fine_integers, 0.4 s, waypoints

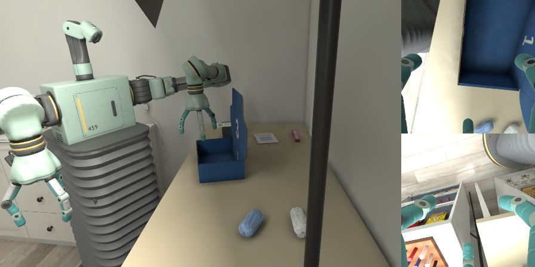R 402 -291 950, -1 0 -100, 20 98 0, 95, tips 0 -56 146, 48 27 146, -48 28 147. L 345 266 969, 1 0 -100, 11 99 0, 138, tips 0 77 146, 66 -38 146, -67 -39 146. Base. Camera 1016 -377 1273, -68 66 -32, 71 70 -9
40212,-29122,94970,-3202,-31197,23,9510,0,-5603,14627,4766,2719,14641,-4817,2806,14691,34528,26559,96893,1718,31237,-10,13799,0,7677,14635,6631,-3811,14641,-6730,-3893,14642,0,0,0

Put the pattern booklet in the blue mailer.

40138,-29060,95024,-3203,-31207,34,9541,0,-5597,14630,4794,2747,14641,-4835,2808,14694,28653,36170,100521,8846,29349,398,13778,0,7686,14631,6696,-3817,14689,-6694,-3883,14653,2,2,-2
